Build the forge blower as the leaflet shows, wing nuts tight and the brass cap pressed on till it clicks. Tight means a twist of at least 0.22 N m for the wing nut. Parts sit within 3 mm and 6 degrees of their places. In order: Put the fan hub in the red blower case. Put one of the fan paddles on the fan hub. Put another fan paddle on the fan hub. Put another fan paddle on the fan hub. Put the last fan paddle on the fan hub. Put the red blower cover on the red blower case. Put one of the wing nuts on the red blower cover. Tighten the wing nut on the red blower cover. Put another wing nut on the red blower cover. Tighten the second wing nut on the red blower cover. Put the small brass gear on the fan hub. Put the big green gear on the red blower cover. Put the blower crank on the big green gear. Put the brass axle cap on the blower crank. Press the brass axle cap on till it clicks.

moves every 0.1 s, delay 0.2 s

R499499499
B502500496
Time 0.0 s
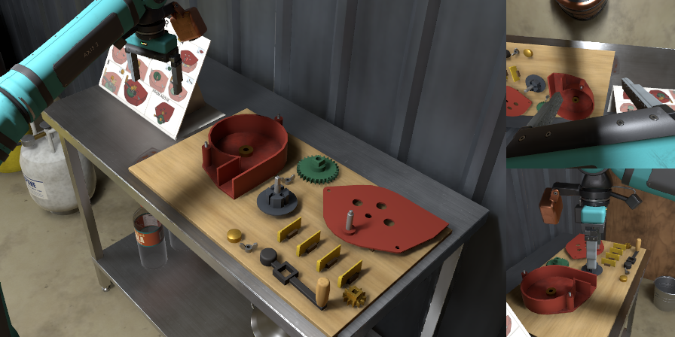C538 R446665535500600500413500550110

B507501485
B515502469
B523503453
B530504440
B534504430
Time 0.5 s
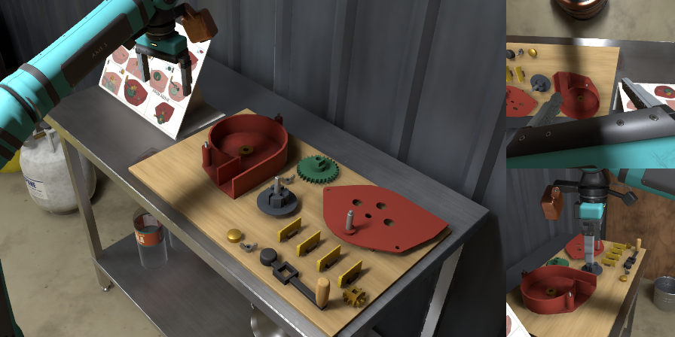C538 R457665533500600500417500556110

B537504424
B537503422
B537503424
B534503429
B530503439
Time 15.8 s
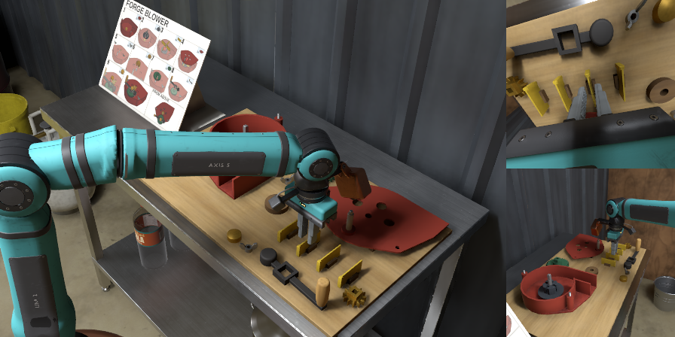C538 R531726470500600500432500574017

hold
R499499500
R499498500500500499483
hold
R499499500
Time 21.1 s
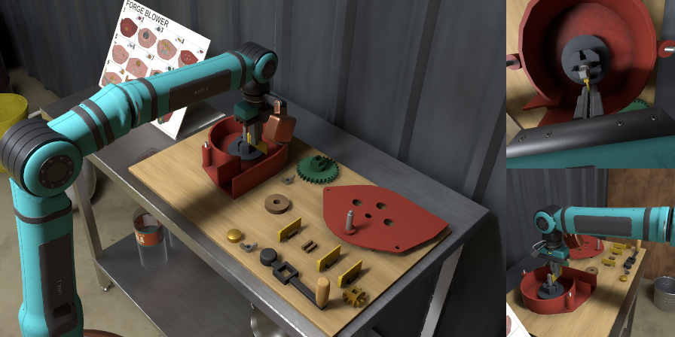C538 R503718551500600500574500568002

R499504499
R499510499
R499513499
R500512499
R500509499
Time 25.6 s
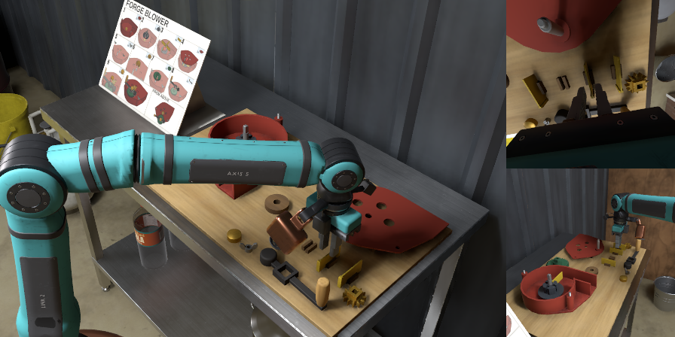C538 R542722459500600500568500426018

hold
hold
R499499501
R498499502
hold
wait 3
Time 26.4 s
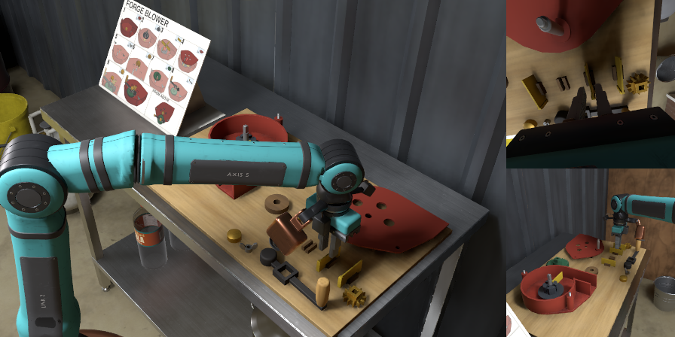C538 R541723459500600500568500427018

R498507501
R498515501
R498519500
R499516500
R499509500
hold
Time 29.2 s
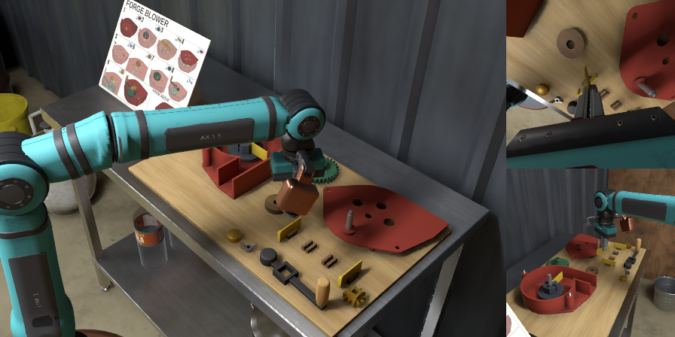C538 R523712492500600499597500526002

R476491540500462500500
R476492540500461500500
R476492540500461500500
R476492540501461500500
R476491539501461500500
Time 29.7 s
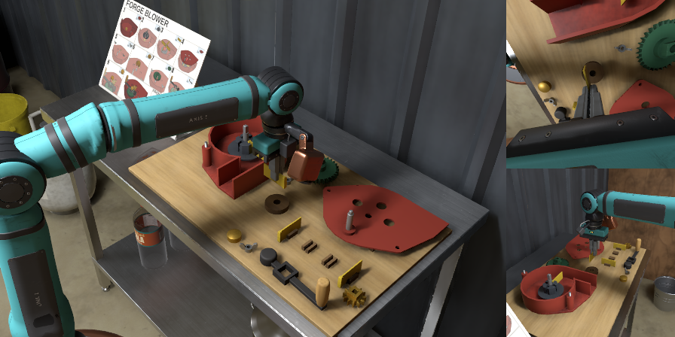C538 R513709509500600499565500576002

R476491539501461500500
R477492539500461500500
R477492540500462500500
R477492540500462500500
R476492539501462501500
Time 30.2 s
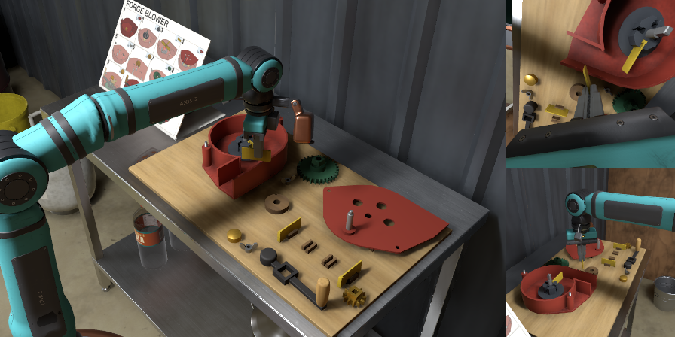C538 R503706527501600499511500599002

R476491539501461501500
R477492539500461501500
R477494539500462500500
R480502534500467500500
R483511527501473500500
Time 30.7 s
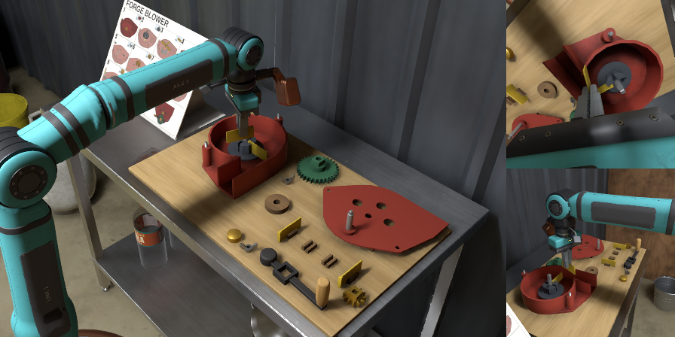C538 R493703545500600499453501588002

R490522515501483501500
R496528506
R499524500
R500516499
R499507499
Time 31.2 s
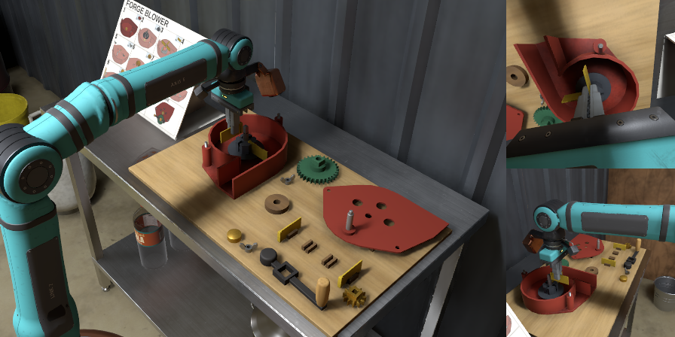C538 R488712552500600500432500573002

R499503499
R499501499
hold
R500499499
hold
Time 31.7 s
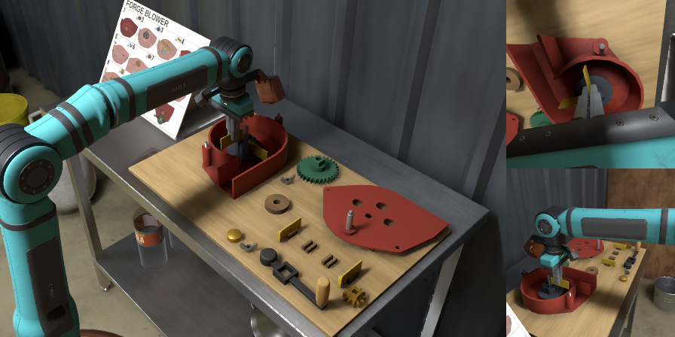C538 R488714552500600500432500574002

hold
hold
hold
R500499498
R500499497
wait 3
R500501499
R500503500
R500505500
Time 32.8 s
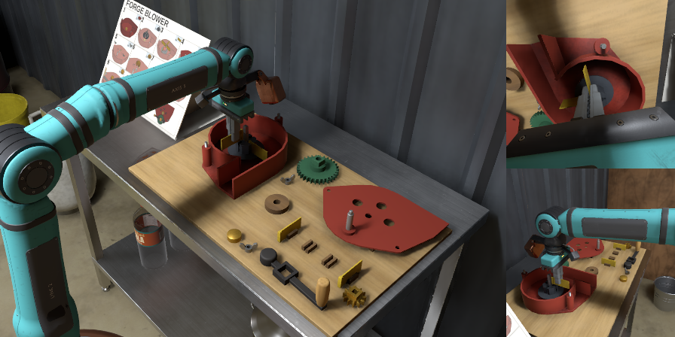C538 R489714552500600500432500574002

R500504499
R500505499
R500505499
hold
R499501499
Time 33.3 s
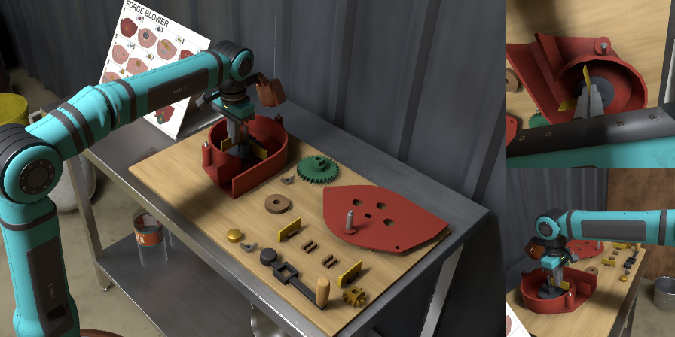C538 R489717552500600500432500574002

hold
hold
R500504499
R500510499
R500513499
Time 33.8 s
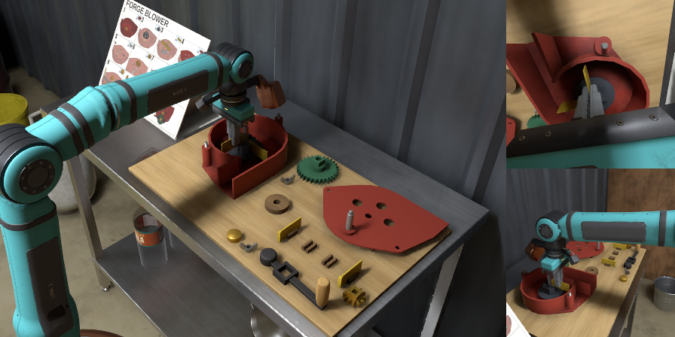C538 R489718552500600500432500574002

R499512499
R499509499
R499506499
hold
hold
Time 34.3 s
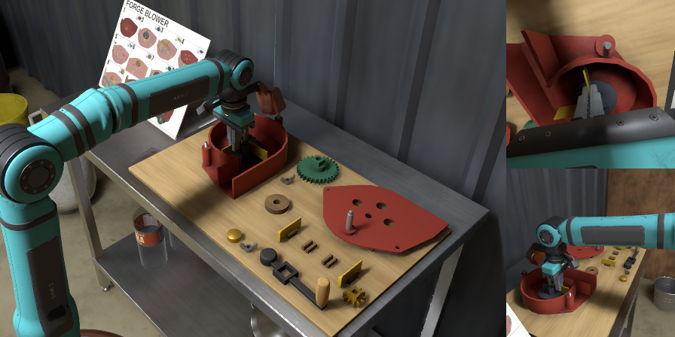C538 R489723552500600500432500574002

R500499499
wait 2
R499499499500500499513
hold
R499499499
hold
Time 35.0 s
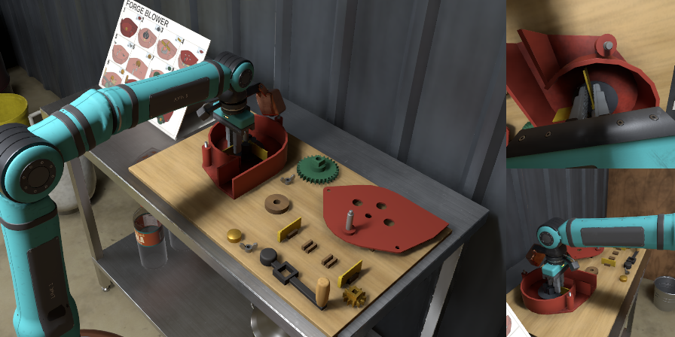C538 R489724552500600500432500574015

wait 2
R500489499
R500478498
R502464494
R505460486
R513470470
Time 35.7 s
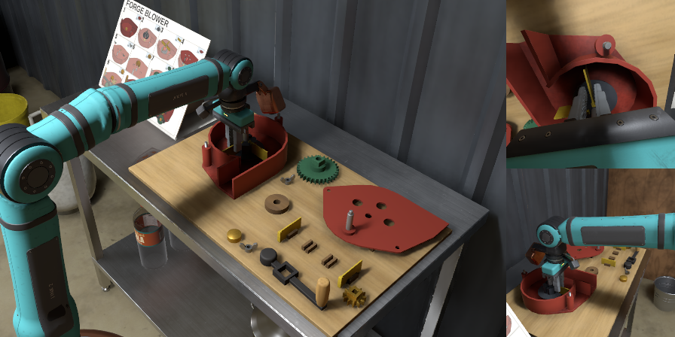C538 R489720552501600500432500574015

R520487454
R525501443
R526506440
R526508440
R526508440
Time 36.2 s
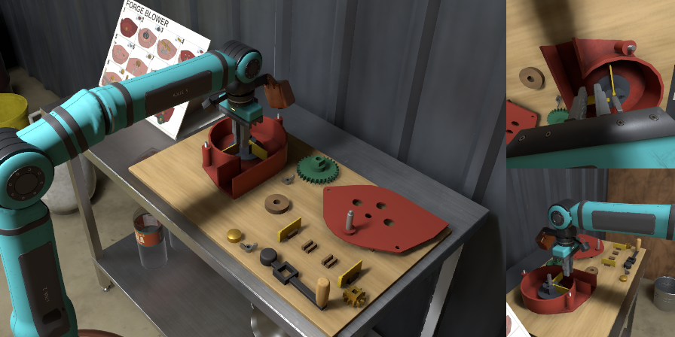C538 R496712536500600500432500574015

R527508439
R527508439
R527508440
R526508440499500500503
R526508441
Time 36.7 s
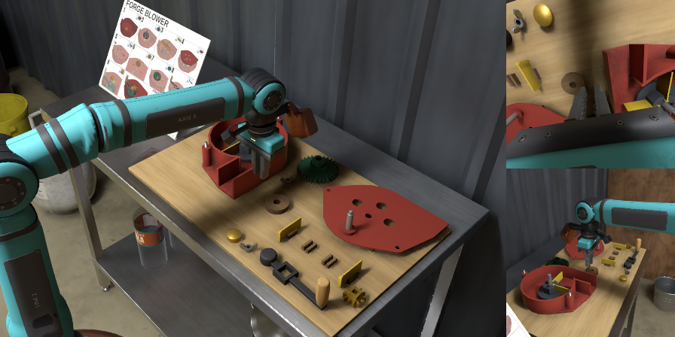C538 R508716509500600501432500574015

R525508443
R521508451
R516508462
R509508477
R504508490
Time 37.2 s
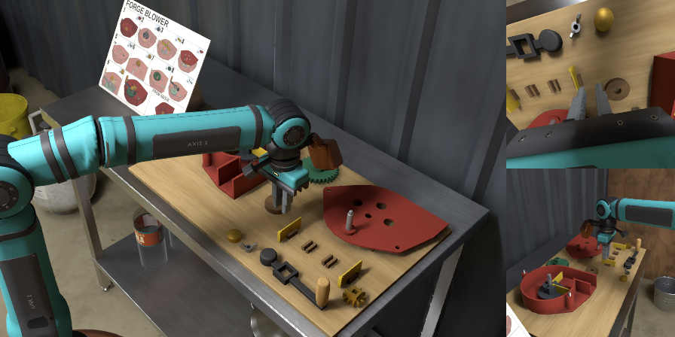C538 R519719485500600500432500574018

R501506498
R500504500
R499501500
hold
hold
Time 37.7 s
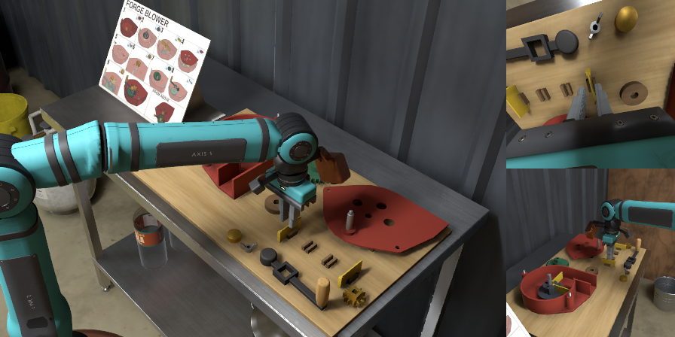C538 R521723481500600500432500574018

hold
hold
R499499500
hold
R499499501
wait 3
R498508500
R498516500
R499520500
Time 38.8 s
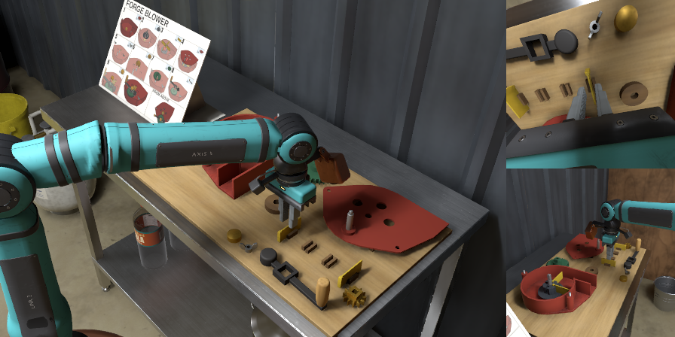C538 R521723482500600500432500574018

R499516500
R499509500
hold
hold
hold
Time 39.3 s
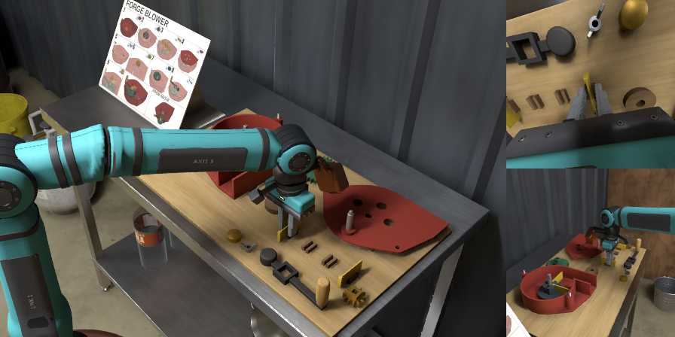C538 R521730482500600500432500574018

R499499500501500500482
hold
hold
hold
hold
hold
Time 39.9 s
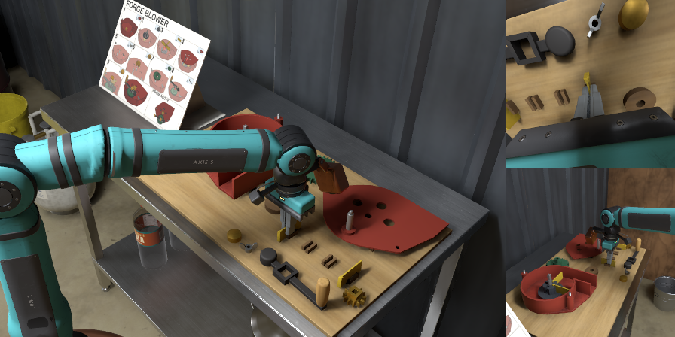C538 R521730482500600500432500574002

R499490500
R499480501
R497466506500496500500
R493459515500492500500
R487462531500483500500
R482471546500476500500
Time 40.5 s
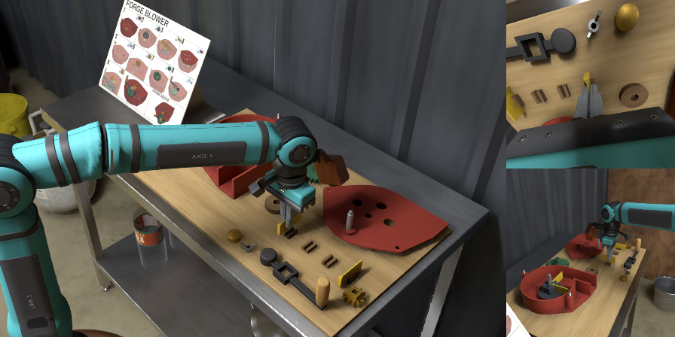C538 R520721484500600500430500571002

R478479555500471500500
R477481558500470500500
R477481558500469500500
R477481558501469500500
R477482558501469500500
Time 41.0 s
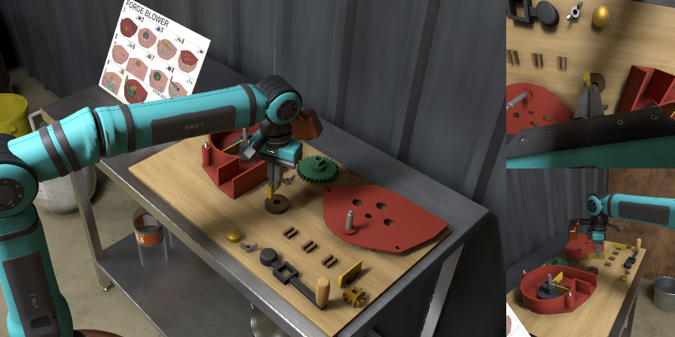C538 R512710506501600499407501537002

R477482558501469500500
R477482559500469500500
R478482559500469501500
R478481558500469501500
R478482558501469501500
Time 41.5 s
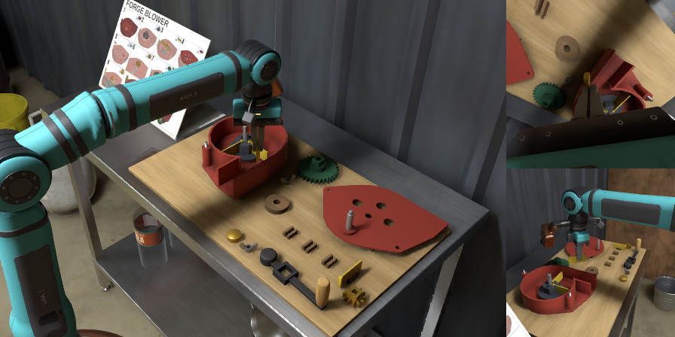C538 R502702532501600499401501490002

R477481558501469500500
R477483558501469500500
R478489556500470500500
R480499551500473501500
R487520535500481501500
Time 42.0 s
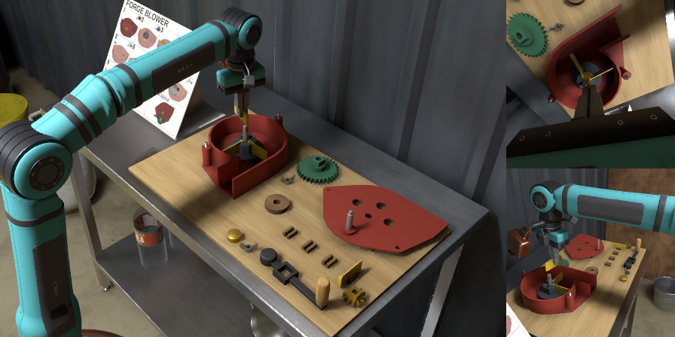C538 R492695557501600500416501446002

R493539518
R498545504
R500539498
R500526498
R500516498
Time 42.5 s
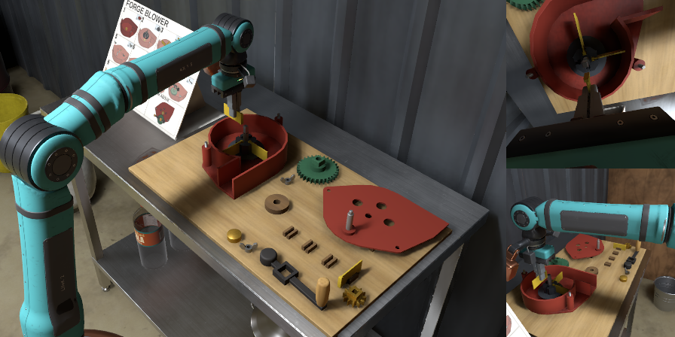C538 R489709567500600500426500432002

R500508499
hold
R500500499
hold
R499499499
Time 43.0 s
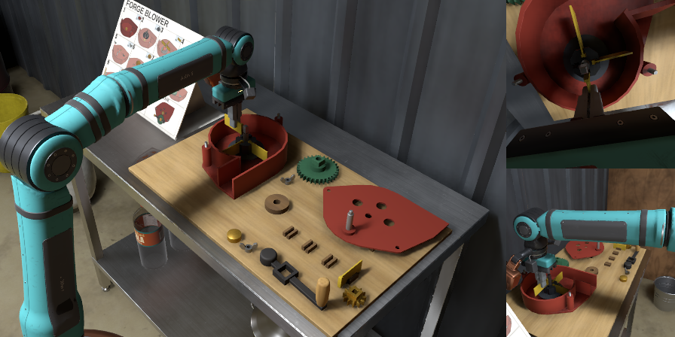C538 R489714567500600500426500433002

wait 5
R500498498
R500498497
hold
R500498498
hold
hold
R500501499
R500503499
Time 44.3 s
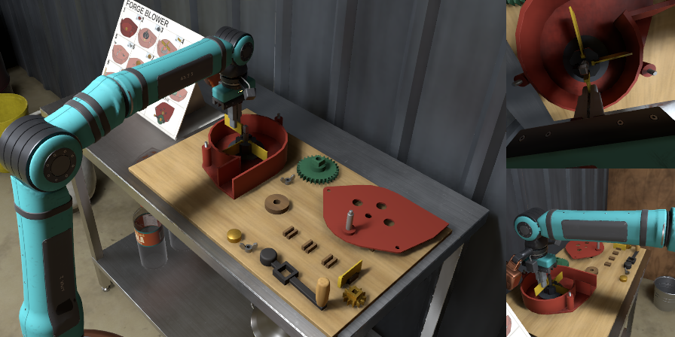C538 R489714566500600500426500433002

R500505499
R500505498
R500505498
R499505498
hold
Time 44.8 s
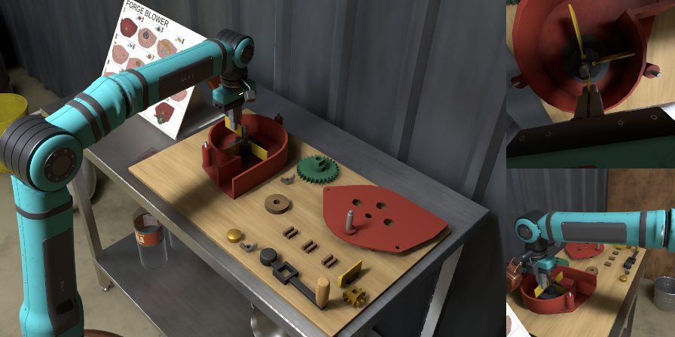C538 R489717566500600500426500433002

hold
R500498499
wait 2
R500504499
R499510499
R499514499
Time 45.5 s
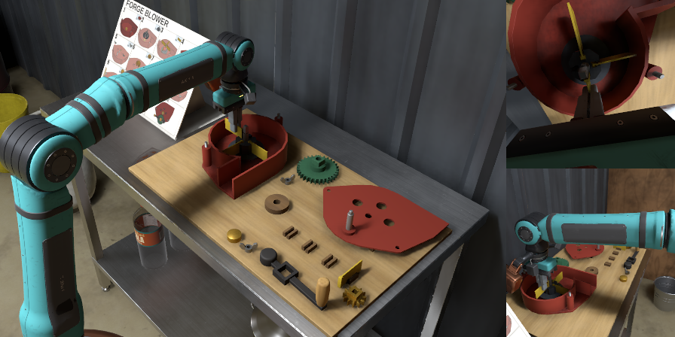C538 R489718566500600500426500433002

R500512499
R500509498
R500506498
hold
hold
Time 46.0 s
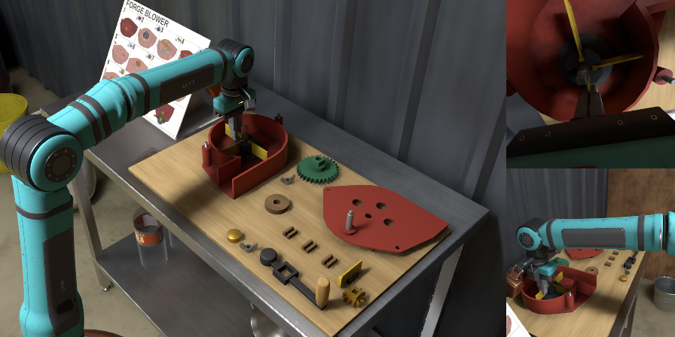C538 R489723566500600500426500433002

hold
hold
R500499499500500500513
hold
hold
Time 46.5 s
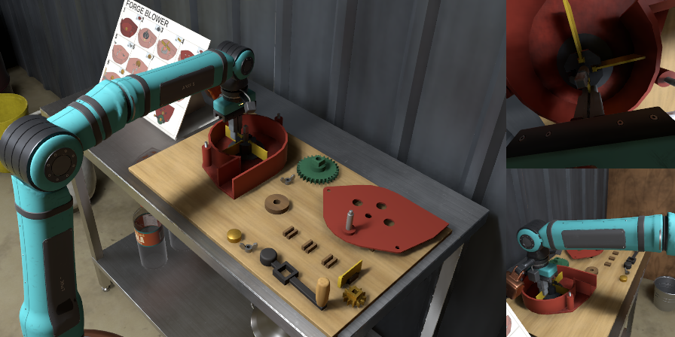C538 R489724566500600500426500433003

hold
R499489499
R499477499
R499461499
R501452496500501500500
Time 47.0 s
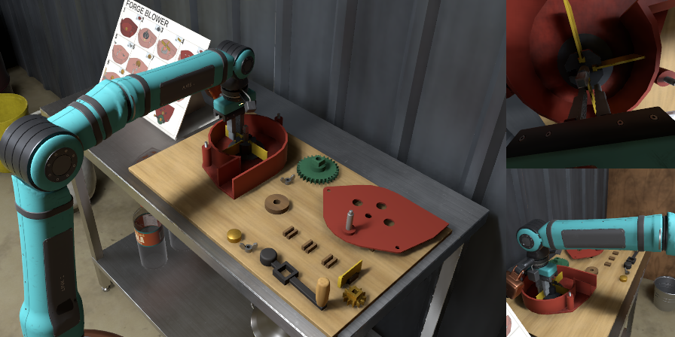C538 R489721566500600500426500433015

R508456483500506500500
R517467467500512500500
R525485451500518500500
R528497443500521500500
R530505440500522500500
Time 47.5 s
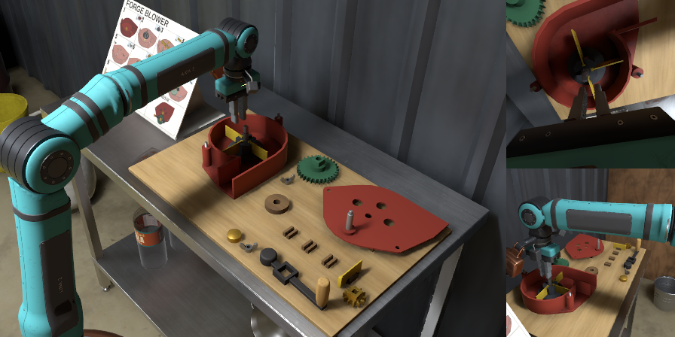C538 R494705557500600500419500442015

R530506439500523499500
R531507439500523499500
R531507439500523499500
R531507440500522500500
R531508440499522500500
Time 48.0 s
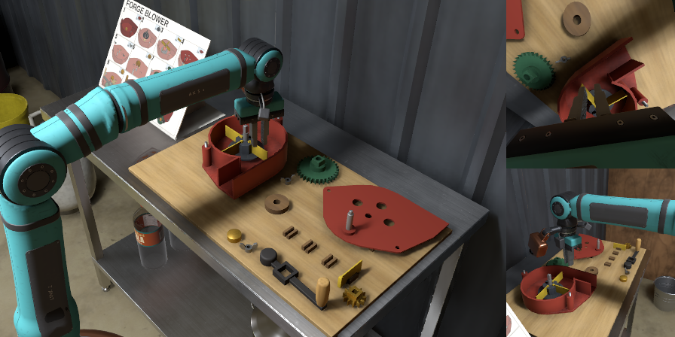C538 R508708531500600501404500473015

R531508440499522500500
R531507439499523499500
R530507439499523499500
R530507440499523499500
R530508440499522500500
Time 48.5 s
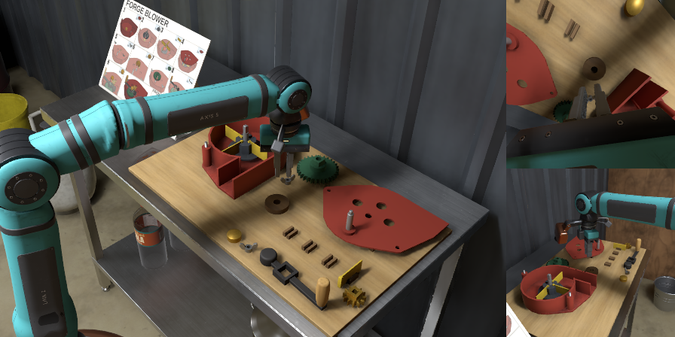C538 R522712505500600501400500507015

R531508440500522500500
R531508440500523499500
R531507440499523499500
R531507440499523499500
R531507440499522500500
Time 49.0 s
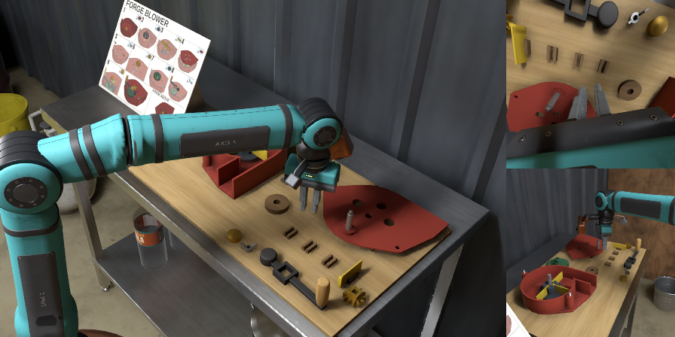C538 R535715479500600501409500541015

R530507441499522500500
R529507443499521500500
R525507452499518499500
R520508462499514499500
R511508478499509499500
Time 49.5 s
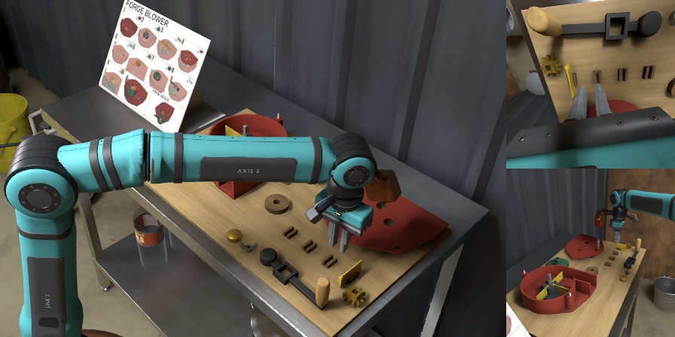C538 R548719454500600501427499568015

R505508490
R500506498
R499504501
hold
hold
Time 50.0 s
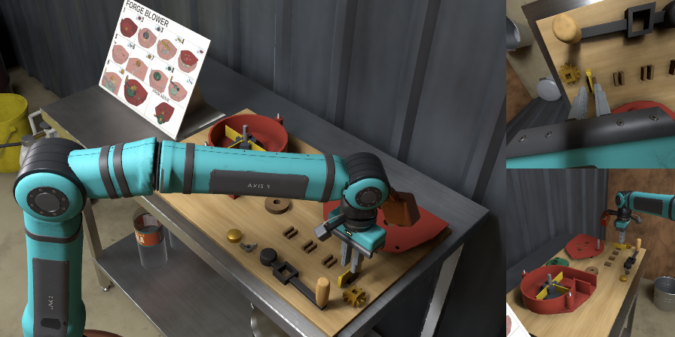C538 R552722448500600500433500574015

R499499500
hold
hold
hold
hold
R498499502
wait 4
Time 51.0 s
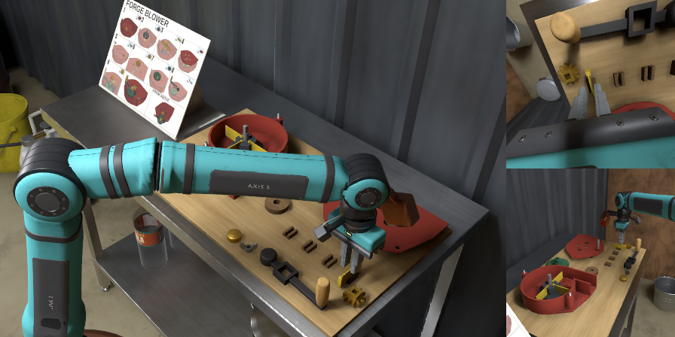C538 R552723448500600500433500574015

R498507500500501500500
R499515500500503500500
R499519500
R499515500
R498509500
hold
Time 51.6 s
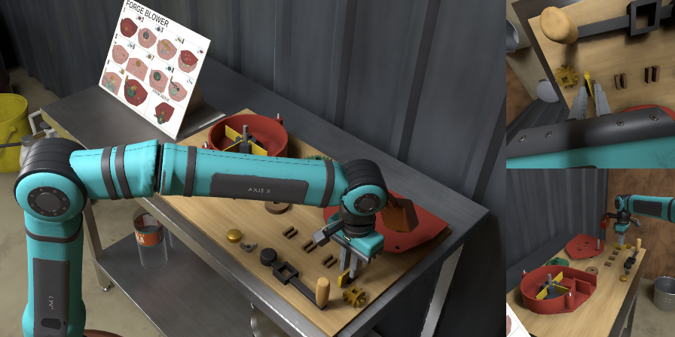C538 R552728448500600500434500576015

hold
R499498501
R499498501500500500485
hold
hold
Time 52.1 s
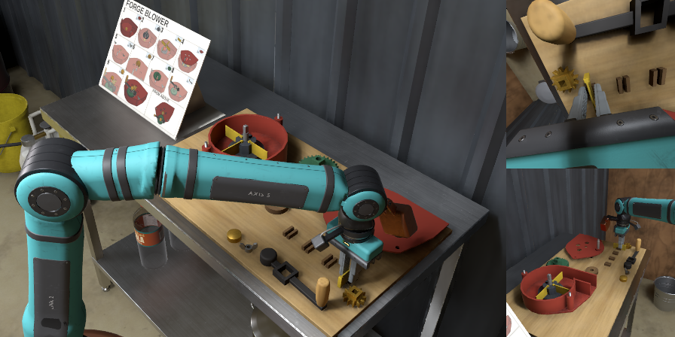C538 R551730448500600500434500576007

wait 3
R499490500
R498480501
R495468509
R491463520
R484468537
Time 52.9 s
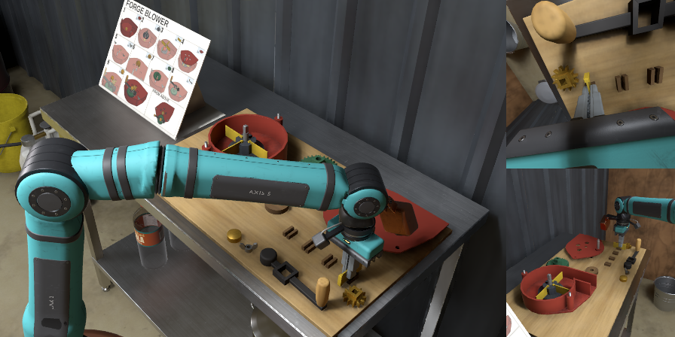C538 R551726448500600500434500576002

R479478550
R475487558
R474490561
R474490561
R474490561501499500500
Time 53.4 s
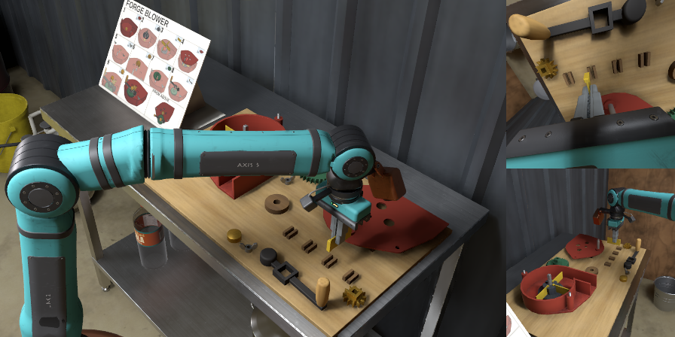C538 R544716467500600499434501575002

R474489560
R475490560
R475490560
R475490561
R474490561
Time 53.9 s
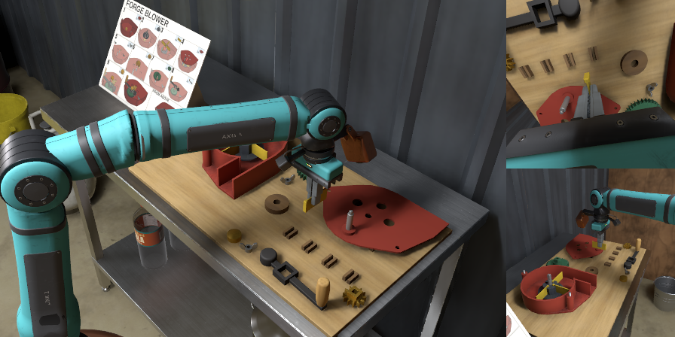C538 R533712493501600500434501575002

R474490561
R475490560
R475490560501499500500
R475490560
R475490560
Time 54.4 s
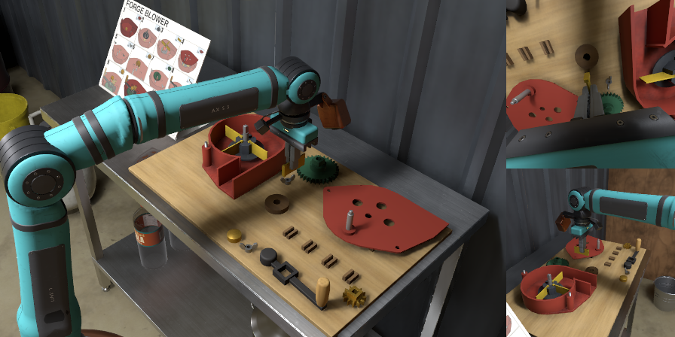C538 R522708520501600500434501575002

R475490560
R475490560
R475490560
R476491559500499501500
R479500552
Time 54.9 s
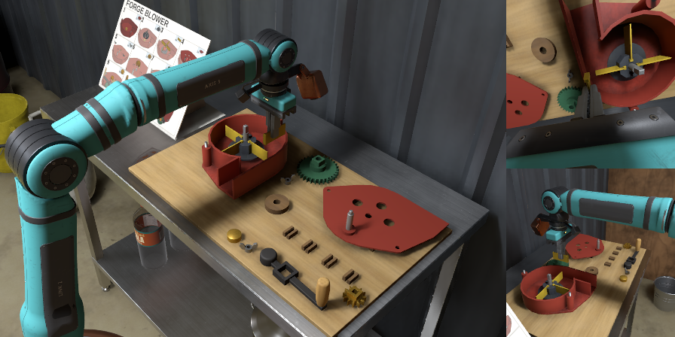C538 R512704547501600500433501574002

R483512542
R489523524501500500500
R495527510
R498523500
R500515498
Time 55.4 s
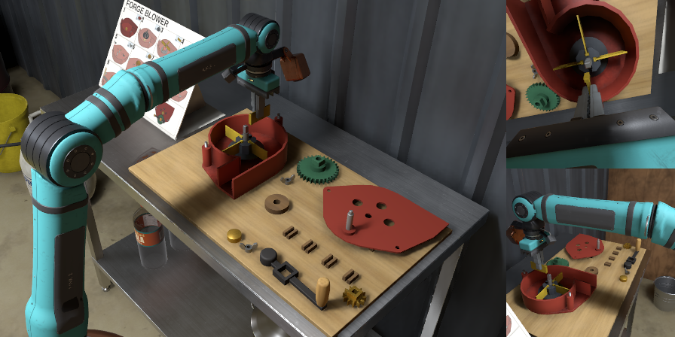C538 R504708566500600499432500574002

R500508498
R500503499
hold
hold
hold
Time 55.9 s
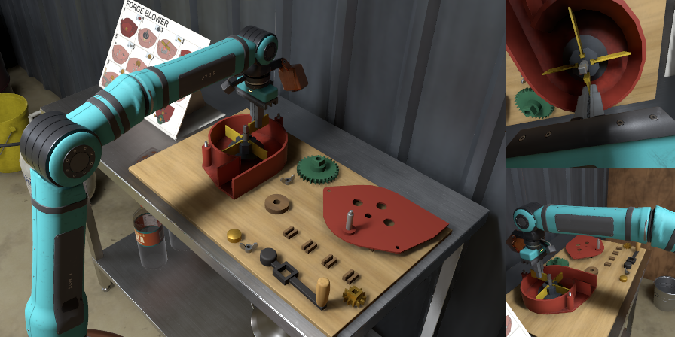C538 R504714566500600500433500574002

R499499498
hold
R499500498
R500502498
R500504498
R500505499
R499505499
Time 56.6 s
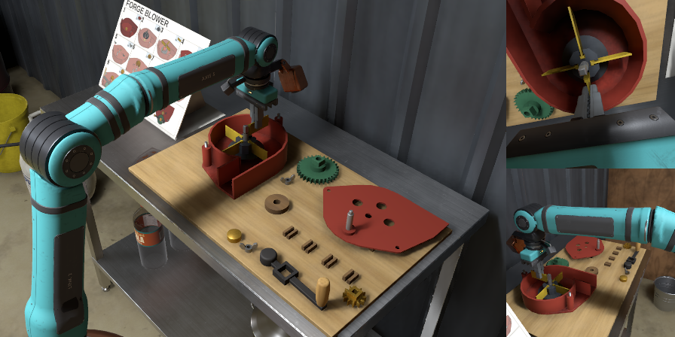C538 R504715566500600500433500574002

R499505499
R499504499
hold
hold
hold
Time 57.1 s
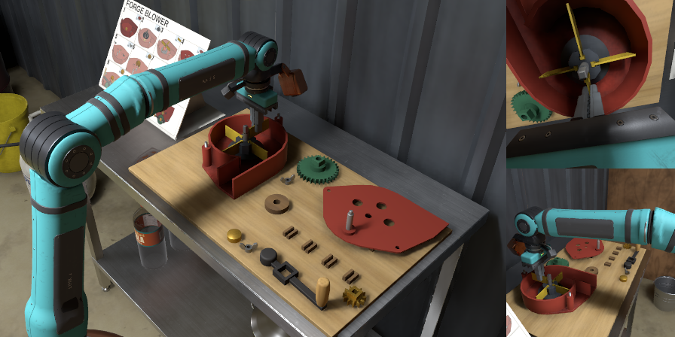C538 R504718566500600500432500574002

R500505499
R500510499
R500514499
R499512499
R499508499
R499506499
